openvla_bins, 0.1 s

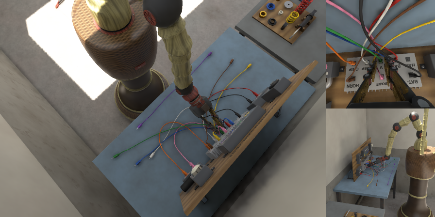R 276 96 964, 64 71 27, 71 -69 14, 24. Base. Camera 1046, -4 -27 -96

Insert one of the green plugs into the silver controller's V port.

118 114 125 129 129 122 46 128 128 128
